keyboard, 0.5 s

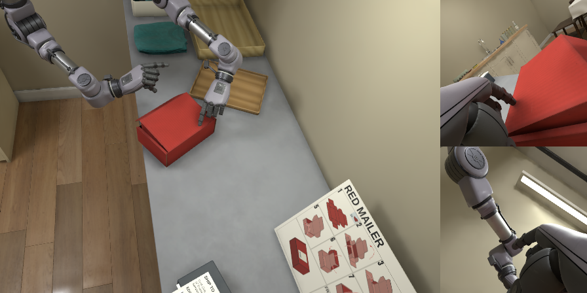R -110 814 874, 87 38 31, 38 -92 8, 72, tips 15 -12 123, 26 105 124, 5 44 74, -11 40 66, -27 37 60. L 68 903 797, -8 97 -24, 32 25 91, 69, tips 15 12 123, 25 -100 126, 5 -44 74, -11 -40 66, -27 -38 60. Base. Camera 986, 10 80 59, 99 -12 0

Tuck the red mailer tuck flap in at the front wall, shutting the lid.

R> d13 f45 s3 q6 j4 L> a1 f2 w1 q3 x15
